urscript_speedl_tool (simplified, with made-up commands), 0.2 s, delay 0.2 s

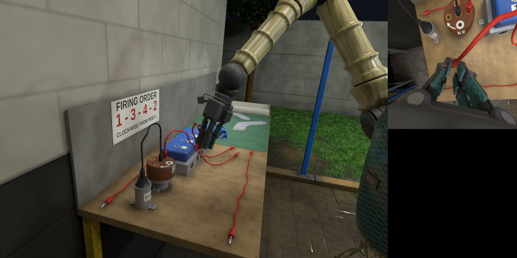R 54 288 761, -31 95 -5, 68 26 69, 15. Camera 520, 2 31 95, 100 -5 0

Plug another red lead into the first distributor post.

speedl(in_tool([0.144, -0.013, 0.114, -0.14, 0.48, -0.64]), a=5)
rq_move(255)
